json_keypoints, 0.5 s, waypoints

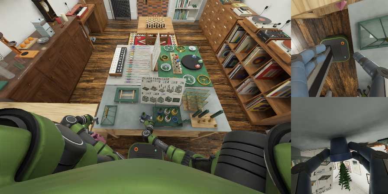R 421 33 31, 75 43 -49, -45 89 8, 38, tips 0 -27 145, 12 25 146, -12 31 146. L 256 412 179, -14 -4 -99, 95 -29 -12, 58, tips 0 38 145, 12 -37 146, -12 -37 146. Base. Camera 98 4 951, 51 3 -86, 5 -100 0
{"right": {"points": [330.6, -19.2, 89.8, 434.2, 7.3, 28.1, 408.0, 58.4, 33.0], "thumb": [0.0, -26.6, 144.7], "index": [11.5, 25.4, 146.4], "middle": [-11.5, 30.8, 146.2]}, "left": {"points": [272.9, 417.6, 298.0, 293.5, 401.2, 174.5, 218.9, 423.7, 184.1], "thumb": [0.0, 38.3, 145.1], "index": [11.5, -37.1, 146.4], "middle": [-11.5, -37.3, 146.2]}, "base": [0.0, 0.0, 0.000]}

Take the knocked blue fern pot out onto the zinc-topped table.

{"right": {"points": [331.3, -18.7, 89.0, 439.0, -1.0, 26.1, 403.9, 67.5, 32.7], "thumb": [0.0, -37.7, 144.8], "index": [11.5, 37.0, 146.4], "middle": [-11.5, 40.2, 146.4]}, "left": {"points": [314.5, 401.8, 284.9, 330.4, 410.4, 159.1, 278.3, 470.6, 184.4], "thumb": [0.0, 40.7, 145.1], "index": [11.5, -39.6, 146.4], "middle": [-11.5, -40.4, 146.2]}, "base": [0.0, 0.1, 0.000]}
